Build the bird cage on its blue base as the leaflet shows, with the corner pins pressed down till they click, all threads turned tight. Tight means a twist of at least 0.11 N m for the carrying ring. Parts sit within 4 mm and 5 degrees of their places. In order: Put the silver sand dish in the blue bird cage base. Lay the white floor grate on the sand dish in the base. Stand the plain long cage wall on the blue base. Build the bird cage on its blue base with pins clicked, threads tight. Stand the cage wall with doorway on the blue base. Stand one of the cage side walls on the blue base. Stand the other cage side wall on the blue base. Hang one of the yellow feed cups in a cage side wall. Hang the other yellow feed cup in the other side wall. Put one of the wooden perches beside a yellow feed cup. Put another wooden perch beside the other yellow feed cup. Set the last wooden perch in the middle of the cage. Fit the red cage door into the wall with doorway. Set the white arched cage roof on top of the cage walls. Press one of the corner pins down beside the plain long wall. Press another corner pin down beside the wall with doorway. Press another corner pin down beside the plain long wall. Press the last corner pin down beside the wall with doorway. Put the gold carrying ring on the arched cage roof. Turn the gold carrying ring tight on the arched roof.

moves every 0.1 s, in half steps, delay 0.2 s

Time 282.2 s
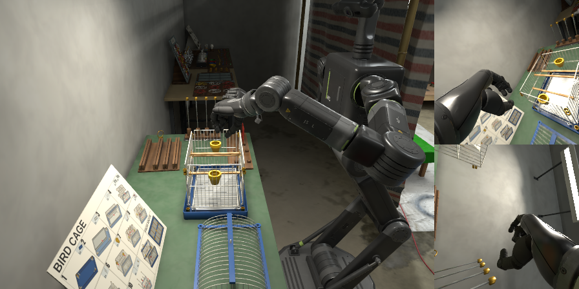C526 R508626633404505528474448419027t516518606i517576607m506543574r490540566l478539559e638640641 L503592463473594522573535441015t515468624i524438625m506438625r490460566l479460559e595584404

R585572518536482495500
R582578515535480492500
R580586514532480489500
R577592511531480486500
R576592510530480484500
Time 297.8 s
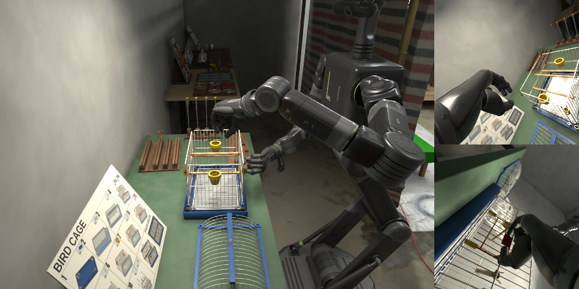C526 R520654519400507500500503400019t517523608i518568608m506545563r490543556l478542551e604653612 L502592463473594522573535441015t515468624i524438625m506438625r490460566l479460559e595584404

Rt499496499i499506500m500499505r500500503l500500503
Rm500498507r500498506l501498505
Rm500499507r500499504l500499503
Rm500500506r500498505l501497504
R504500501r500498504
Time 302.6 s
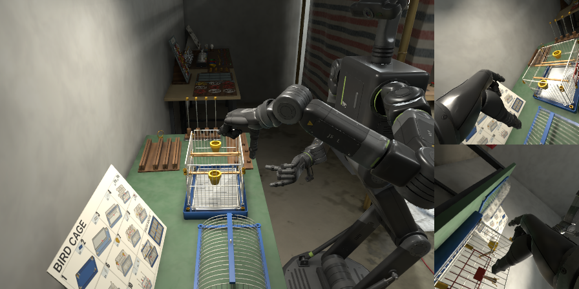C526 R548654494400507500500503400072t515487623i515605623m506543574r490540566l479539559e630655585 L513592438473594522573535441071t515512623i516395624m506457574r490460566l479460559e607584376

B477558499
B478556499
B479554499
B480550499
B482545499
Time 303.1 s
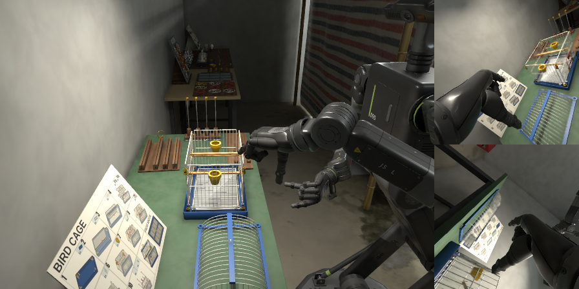C526 R561654463400507500500503400072t515487623i515605623m506543574r490540566l479539559e643655555 L525592407473594522572535440071t515512623i516395624m506457574r490460566l479460559e618584346

B485539500
B488532500
B491524500
B494515499
B497506500
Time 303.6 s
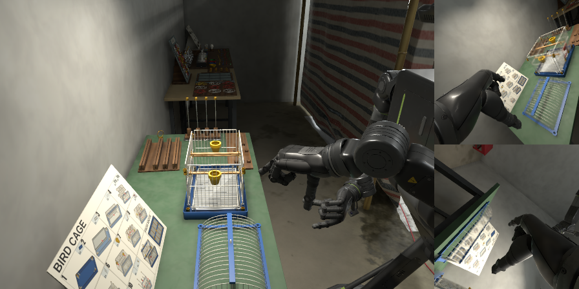C526 R570654442400507501499503400072t515487623i515605623m506543574r490540566l479539559e651655535 L534592386473594522572535440071t515512623i516395624m506457574r490460566l479460559e626584326

hold
hold
hold
hold
hold
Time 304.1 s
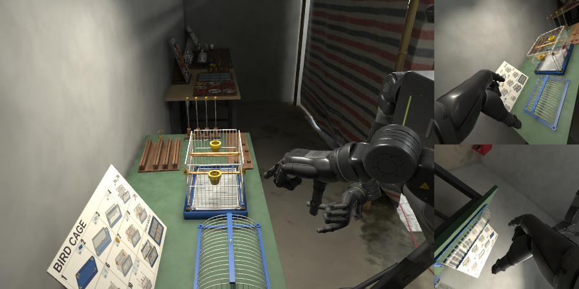C526 R570654441400507501499503400072t515487623i515605623m506543574r490540566l479539559e652655534 L535592385473594522572534440071t515512623i516395624m506457574r490460566l479460559e627584325

hold
hold
hold
hold
hold
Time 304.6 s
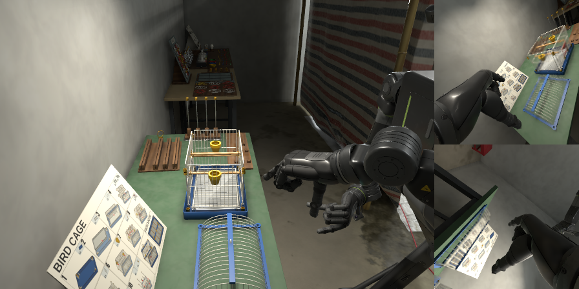C526 R570654440400507501500503400072t515487623i515605623m506543574r490540566l479539559e652655533 L535592384473594522572535440071t515512623i516395624m506457574r490460566l479460559e627584325

hold
hold
hold
hold
hold
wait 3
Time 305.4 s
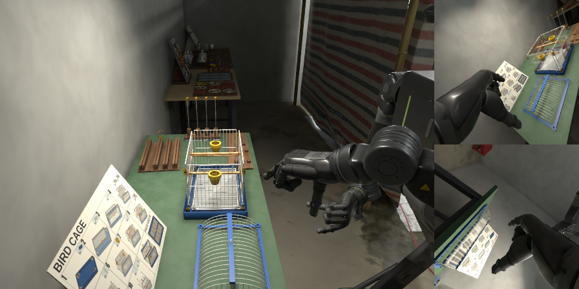C526 R570654440400507501500503400072t515487623i515605623m506543574r490540566l479539559e652655533 L535592384473594522572535440071t515512623i516395624m506457574r490460566l479460559e627584325

Re475496510
Re444490523
Re422482530
Re415478527
Re414474523
Re414470516
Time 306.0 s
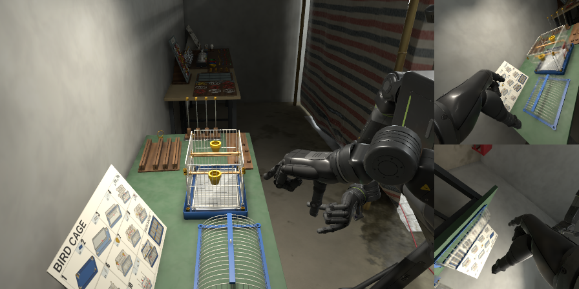C526 R570654440400507501499503400072t515487623i515605623m506543574r490540566l479539559e639652539 L535592384473594522572535440071t515512623i516395624m506457574r490460566l479460559e627584325

Re414466512
Re414462505
Re414460501
Re417456494
Re419454488
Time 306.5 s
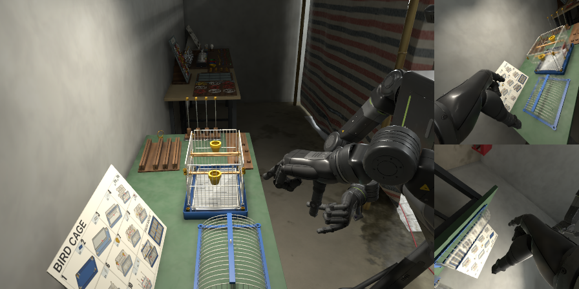C526 R570654440400507501500503400072t515487623i515605623m506543574r490540566l479539559e618643542 L535592384473594522572535440071t515512623i516395624m506457574r490460566l479460559e627584324

Re431456484
hold
hold
hold
hold
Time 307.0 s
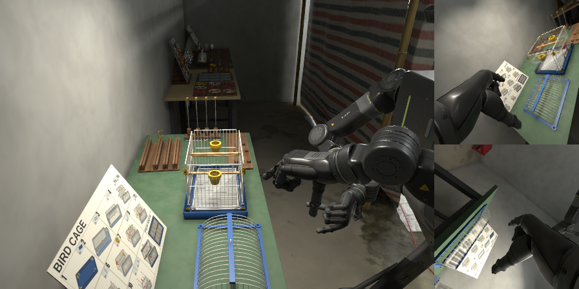C526 R570654440400507501500503400072t515487623i515605623m506543574r490540566l479539559e605635540 L535592384473594522572535440071t515512623i516395624m506457574r490460566l479460559e627584324

hold
hold
R485498505490510492500t500503501i500490502 L482538512498488495500t500492501i499503501
R467496507483518483500t500509502i500485502e499506487 L463578524496474488500t500487501i499508501
R458496509478524479500t500511501i500483501e498506484 L451604532494468483500t500485501i500512501
R455494511476524478500t500511500i500487500 L448602529493466484500t500487500i500512500
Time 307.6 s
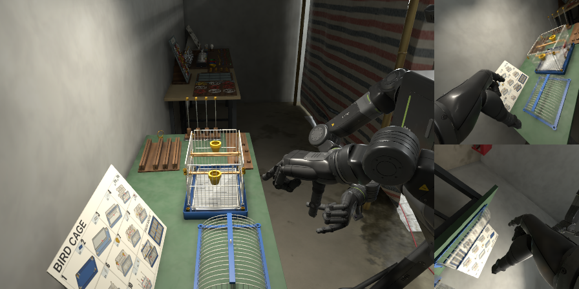C526 R569654440401511504496499400068t515489623i515600625m506543574r490540566l479539559e606636539 L533597385475595520576532444066t515508624i515396624m506457574r490460566l479460559e624586326

R457496511476524478500t500510500i500488500 L449602527493466484500t500487500i500512500
R457496511476524478500t500511500i500487500 L451604528493466484500t500486500i500513500
R457496511478524479500t500513500i500488500 L452602529493466484500t500485500i500513500
R458494509476524478500t500511500i500489500 L452602531493466484500t500488500i500512500
R458494509476524478500t500510500i500495500 L450604530493466484500t500491500i500512500
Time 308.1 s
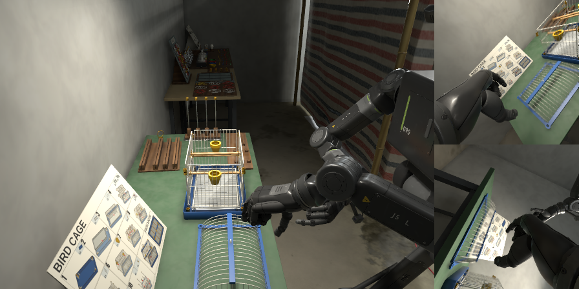C526 R559654443406529519476484404042t515505625i515579625m506543574r490540566l479539559e606638536 L522620391484598510591519464037t515488624i515415625m506457574r490460566l479460559e614593332

R457494511478524479500t500510500i500496500e492500477 L451602528493466484500t500501500i500503500
R457494511478524479500t500510500 L451604528493466484500t501495499i501507499m500500497r500500498l500500498
R456494513478524479500t500501499i500495499r500500499 L455596528494468487500t500498500i500503500m500499500r500500501l500501501
R456496513477524476500t500504499i500491498m500500498r500500498l500501498 L471564519495478492500t500498500i500503500r500500501l500501501
R457494511476524478500t500502500i499500500m500500501r499500500l500501500 Lt500495499i500506499m500500499r500500499l500500499
